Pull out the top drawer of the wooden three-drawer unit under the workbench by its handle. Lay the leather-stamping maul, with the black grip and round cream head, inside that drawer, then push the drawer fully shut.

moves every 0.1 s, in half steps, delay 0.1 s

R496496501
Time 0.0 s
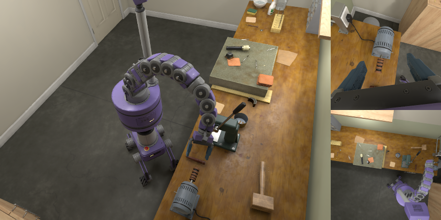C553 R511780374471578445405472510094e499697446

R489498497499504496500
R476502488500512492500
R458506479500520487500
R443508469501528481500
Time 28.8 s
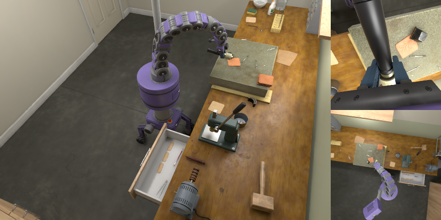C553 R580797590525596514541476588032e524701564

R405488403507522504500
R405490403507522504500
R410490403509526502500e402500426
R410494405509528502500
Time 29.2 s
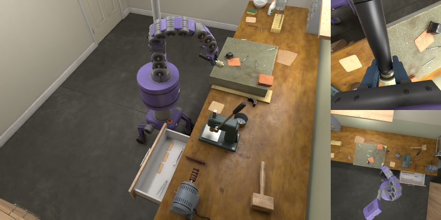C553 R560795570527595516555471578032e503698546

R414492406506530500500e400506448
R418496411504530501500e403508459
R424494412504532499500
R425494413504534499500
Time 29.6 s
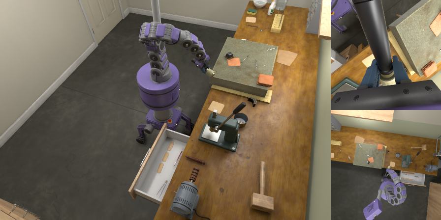C553 R543795550531594514571467563032e480700534

R422496412504536499500
R424496410504538499500
R425496407502540499500
R422496402501542498500
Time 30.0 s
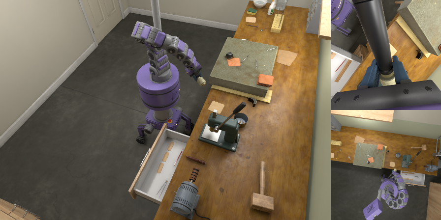C553 R528795531536593508584464540032e460701532

R418498397499544498500e432508503
R416498391499546498500
R418498389499544498500
R420500388498542499500
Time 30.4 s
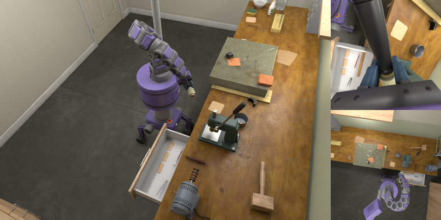C553 R512795508539592496592461510032e445703532

R423502385496538501500
R425506384496534501500
R427514386496530501500e480514454
R430522387494528502500e486520446
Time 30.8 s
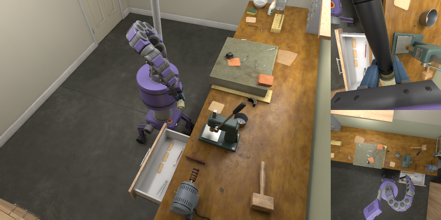C553 R496797482537591485591461486032e438704526

R435532390493524504500e491524440
R438546393493520504500
R443558398493516504500
R449574409493514506500
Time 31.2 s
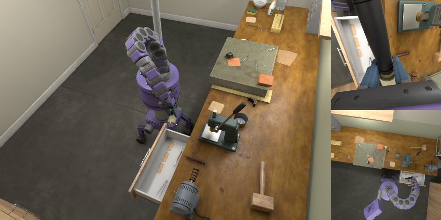C553 R483806458533591476588461473032e435711513

R453586418494512508500
R461596430494508508500
R466604441494506508500
R471610450493506510500
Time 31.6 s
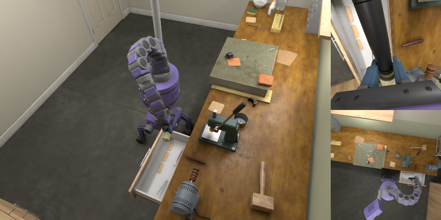C553 R474827439527592471588464468032e436724495

R476616459493504512500
R480620468495502512500
R483622476495500512500
R486620481493500512500
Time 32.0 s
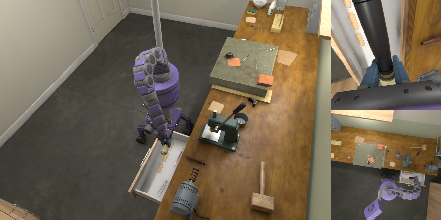C553 R470853430519593467589470467032e443741479

R490618486493500512500
R493620490496500514500
R496624493496498514500e570616455
R499622496494498514500
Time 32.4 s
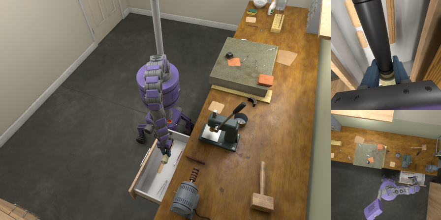C553 R467881425510593464592478468032e456763466

R498620501494498516500
R501616502496498514500
R509614508497498511500
R518608513497498505500
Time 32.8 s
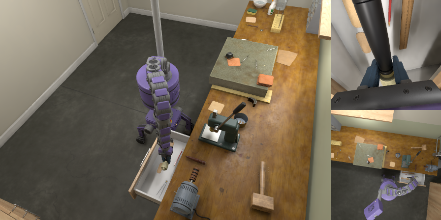C553 R464904423500593462594488469032e467785462

R512594513
R502566508
R501542502
R502528506498500501500
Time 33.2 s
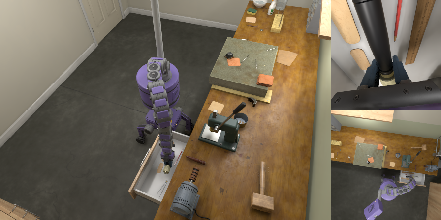C553 R466922424499592462595489470032e466805461

R500508506
hold
R501496502
hold
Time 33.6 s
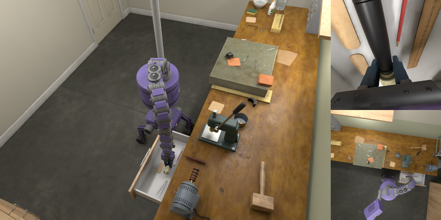C553 R466925424498592461595489470032e466809461

R501496502
R501500502
R501504502
R501506502
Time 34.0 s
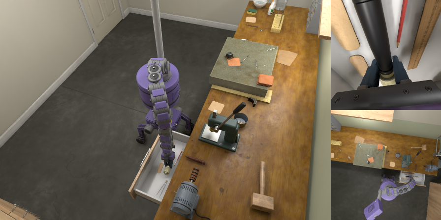C553 R466926424498592461595489470032e466810461

R499506502
R499506502
R499504502
R501504502
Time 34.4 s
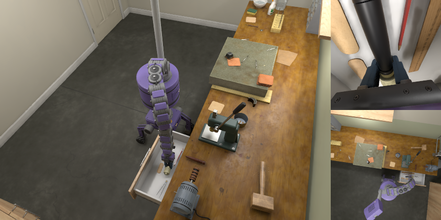C553 R466929425498592461595489470032e465812461

R501506502
R501494502
hold
hold
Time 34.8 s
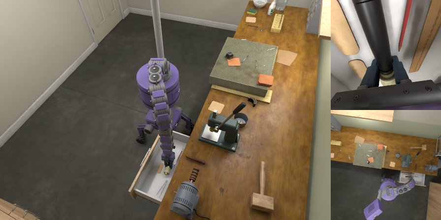C553 R466929425498592461595489470032e466813461

hold
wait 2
R500496500500500500514
hold
hold
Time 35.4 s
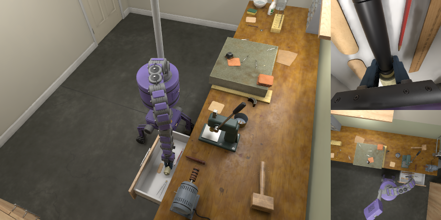C553 R466929424498592461595489470038e465813461

hold
hold
hold
hold
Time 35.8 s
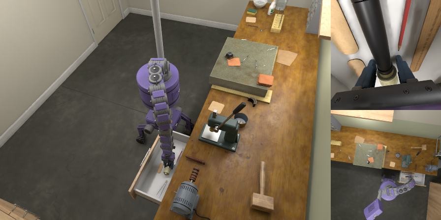C553 R466929424498592461595489470046e466813461

hold
R501498504
R502498506
hold
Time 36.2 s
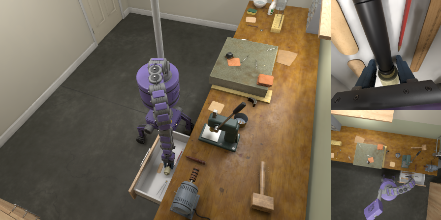C553 R466929425498592461595489470046e466813461

hold
R501476502
R502452501
R499426498496498499500
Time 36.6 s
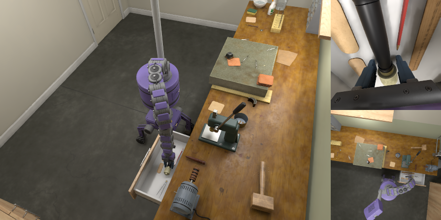C553 R467926425498592461595489470046e466811461

R496406499493498498480
R482392503491498496500e506406519
R468384503489500497500e498400513
R455384509490502495500
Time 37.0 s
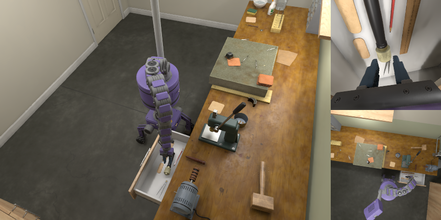C553 R464905425501589455595486472030e468794464

R443390519493502492500
R430404531497504488500
R419416538498506486500
R409440551499510484500
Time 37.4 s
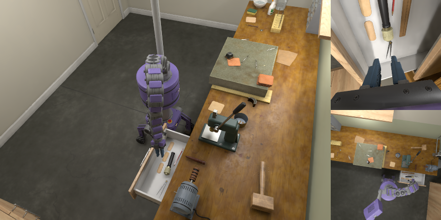C553 R451883430506587451593477471026e457772467

R403464559499512482500
R401492566499512482500
R401514566501512481500
R410542564500512479500
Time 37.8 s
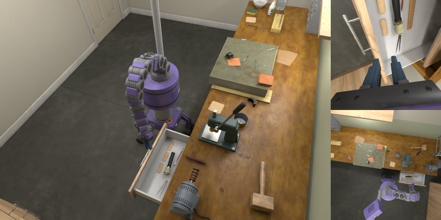C553 R431878443514585449586464464026e425765477

R422564556498510480500e374578555
R445582539499506482500
R470588517499500484500
R493588496498496486500
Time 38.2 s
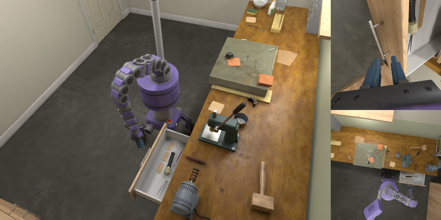C553 R416894452524582448577451459026e397781489

R510584476497492488500
R522566469498492492500
R523546472499494496500
R522536475
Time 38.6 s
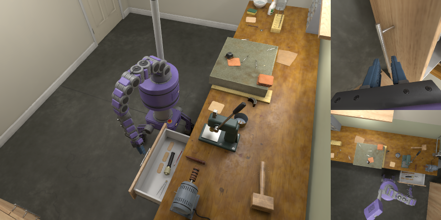C553 R418911447534579449575445465026e393802486

R520532475
R518526476
R515522481498500501474
R509510489
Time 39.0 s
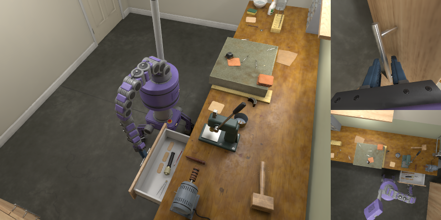C553 R421919442535579449575444465026e397810482

hold
hold
hold
hold
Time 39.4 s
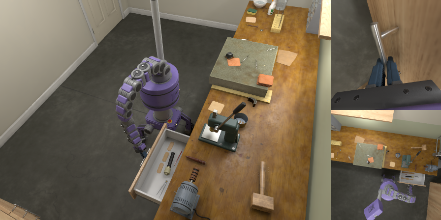C553 R422920442535579449575444465012e398812481

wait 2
R509494495
R522494489
R537494483
R550494477
R561494472500500500500
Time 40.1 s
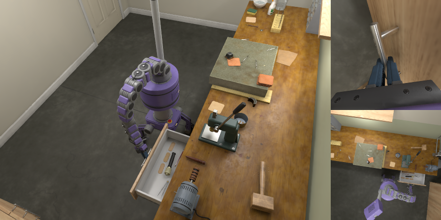C553 R425920440534579449575444465012e401812479

R572494467
R579494463
R581494462
R581494462
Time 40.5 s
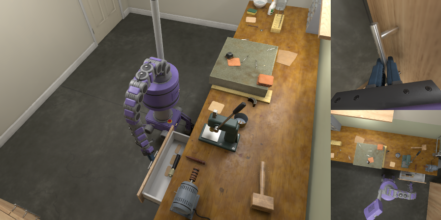C553 R439920434534579449576445465012e415812472

R581494462
R583494461
R581494462
R581494462
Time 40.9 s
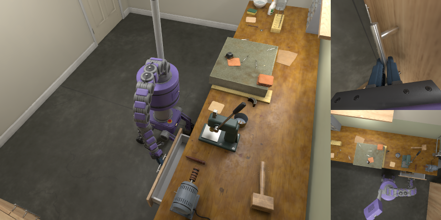C553 R456920426534579449576445465012e432812466

R581492462
R577492465
R572492467
R561492474
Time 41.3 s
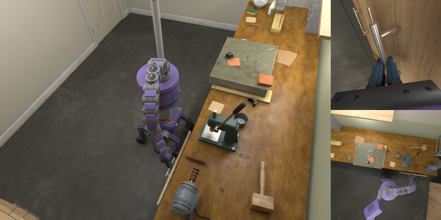C553 R473920418534579449576445465011e448813461

R552492479
R541492484
R528492488
R521492492
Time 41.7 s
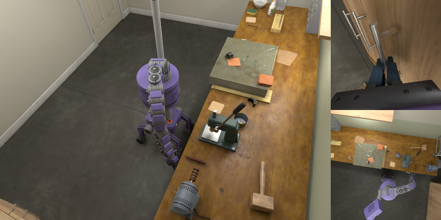C553 R485920412534579450576445465012e459814460

R517492493
R515492496
R512492497
R512492497
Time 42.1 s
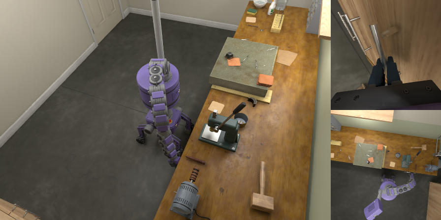C553 R489920410534579449576445465012e463814459

R512492497
hold
hold
hold
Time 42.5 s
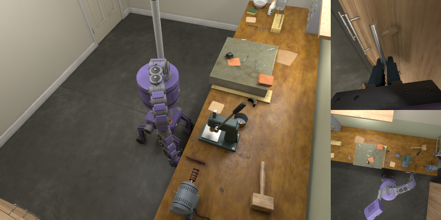C553 R489920410534580450576446465012e463814459

R508492498498500499514
R504490501
R495482512
R484470523
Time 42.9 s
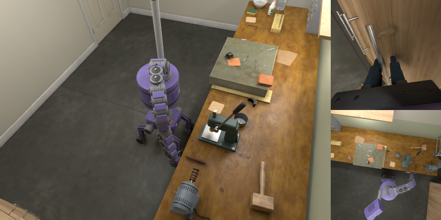C553 R490919410534579449576445465026e464813459

R474458533
R466450535499500498540
R455456540499500498540
R444464543502498499540
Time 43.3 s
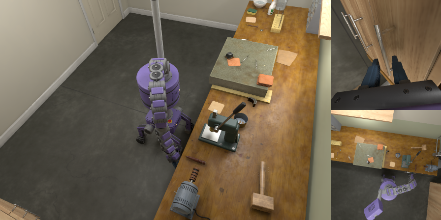C553 R485911416534578448575444465034e460804460

R434466544502498499540
R430470547500500500540
R434472546500500500533
R442474538
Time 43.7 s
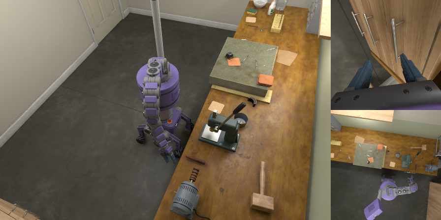C553 R471904426534579448575444465070e447796464

R455482530
R471488521
R484492511
hold
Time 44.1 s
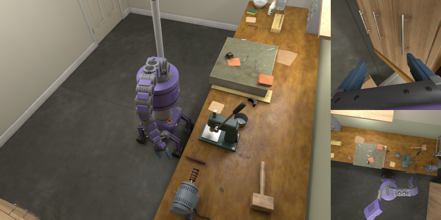C553 R462900432534579448575445465094e436792467

hold
hold
hold
hold
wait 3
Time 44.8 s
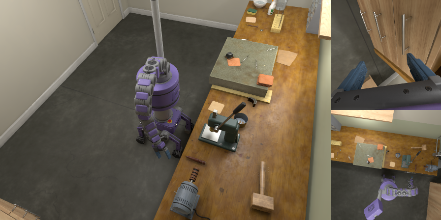C553 R461900432534579449575445465094e435792467

hold
hold
hold
hold
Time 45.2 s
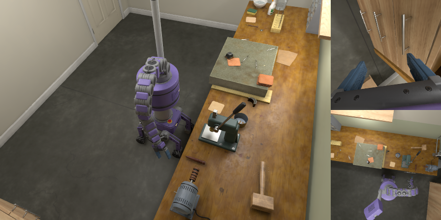C553 R461900432534579449575445465094e435792467

hold
hold
hold
hold
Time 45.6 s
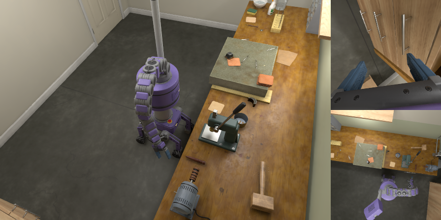C553 R461900432534579449575445465094e435792467

done
